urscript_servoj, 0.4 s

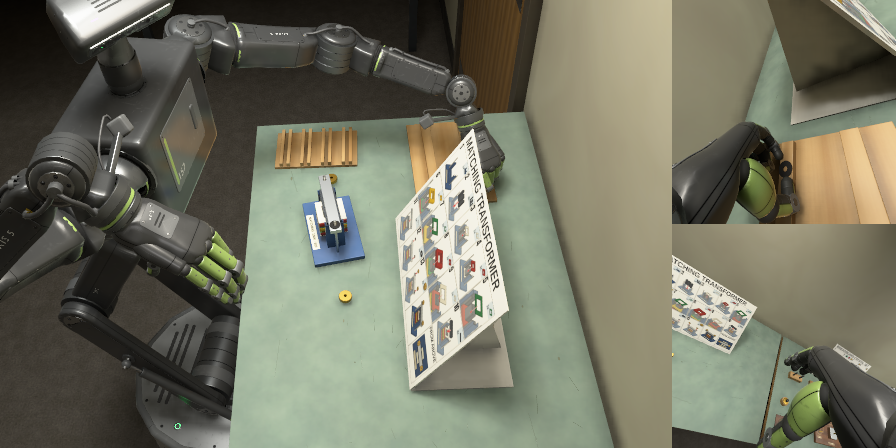R joints 36 115 14 107 117 -94 22, 286 -400 500, 0 0 -100, 100 0 0, 96, tips 15 -12 123, 21 106 124, 4 106 125, -13 107 122, -28 104 102. L joints 69 31 -80 39 113 -52 -60, 641 257 14, 0 -1 -100, -62 79 -1, 14, tips 17 -26 107, 17 -67 108, 6 -43 74, -10 -40 66, -22 -39 60. Torso joints 445. Base. Camera 610 -888 1234, -17 62 -77, 98 19 -6
servoj([0.6231, 2.0022, 0.2463, 1.8737, 2.0490, -1.6362, 0.3785]) # right
rq_move(0) # right
set_thumb([0.015, -0.012, 0.123]) # right
set_index([0.021, 0.106, 0.124]) # right
set_middle([0.004, 0.106, 0.125]) # right
set_ring([-0.013, 0.107, 0.122]) # right
set_little([-0.028, 0.104, 0.102]) # right
servoj([1.2065, 0.5474, -1.4021, 0.6810, 1.9667, -0.9024, -1.0438]) # left
rq_move(219) # left
set_thumb([0.017, -0.026, 0.107]) # left
set_index([0.017, -0.067, 0.108]) # left
set_middle([0.006, -0.043, 0.074]) # left
set_ring([-0.010, -0.040, 0.066]) # left
set_little([-0.022, -0.039, 0.060]) # left
set_torso([0.445])
set_base([0.000, 0.000, 0.0000])

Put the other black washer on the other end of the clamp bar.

servoj([1.2039, 0.5458, -1.4027, 0.6770, 1.9660, -0.9026, -1.0459]) # left
rq_move(243) # left
set_thumb([0.018, -0.033, 0.105]) # left
set_index([0.018, -0.062, 0.105]) # left
set_middle([0.006, -0.043, 0.071]) # left
set_ring([-0.010, -0.040, 0.063]) # left
set_little([-0.021, -0.039, 0.057]) # left
set_base([0.000, 0.000, 0.0003])
